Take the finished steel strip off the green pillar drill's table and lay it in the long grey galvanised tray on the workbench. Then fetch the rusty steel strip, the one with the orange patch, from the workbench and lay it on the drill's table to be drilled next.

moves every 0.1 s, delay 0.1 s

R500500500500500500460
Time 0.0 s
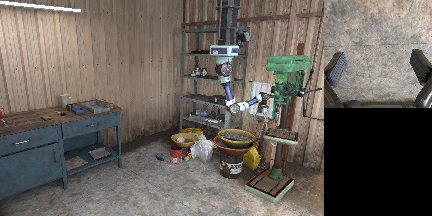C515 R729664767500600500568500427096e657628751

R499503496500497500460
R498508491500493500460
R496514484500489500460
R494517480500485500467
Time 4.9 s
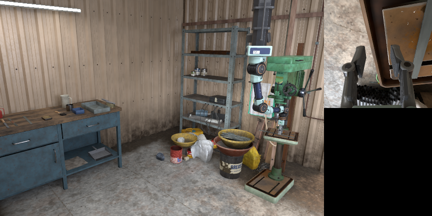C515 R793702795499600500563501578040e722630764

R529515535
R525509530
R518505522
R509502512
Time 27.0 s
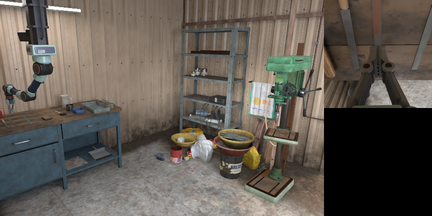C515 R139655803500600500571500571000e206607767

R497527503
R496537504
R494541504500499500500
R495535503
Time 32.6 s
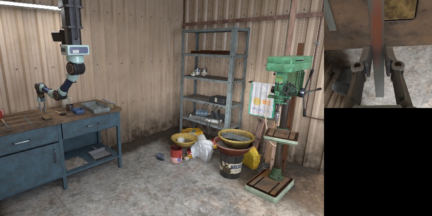C515 R211654819500600500574500567019e275607779

B458443491
B457442491
B457442491
B456441491
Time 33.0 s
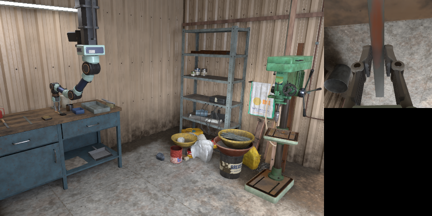C515 R244654825500600500576500565019e307607783

B456441491
B457442491
B458443491
B458443491
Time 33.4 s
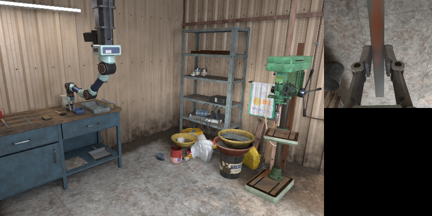C515 R279654830500600500578500563019e341607787

B458444492
B459445492
B460446492
B462449492
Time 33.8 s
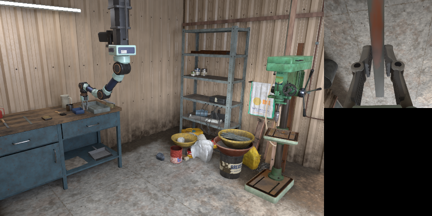C515 R312654834500600500579500561019e372607789

B464452492
B466454493
B468457493
B470459494
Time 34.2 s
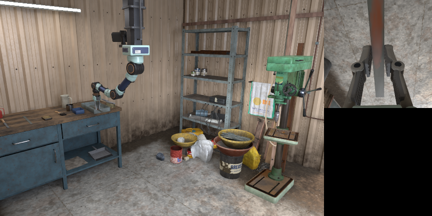C515 R341654837500600500581500559019e400607791

B472463494
B475466495
B478469495
B480473496
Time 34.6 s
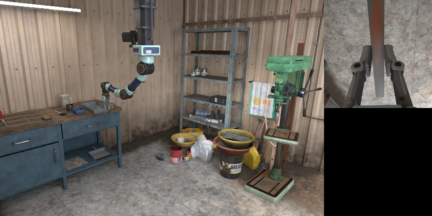C515 R363654839500600500582500557019e422607791

B482477496
B486481497
B489485498
B492489499
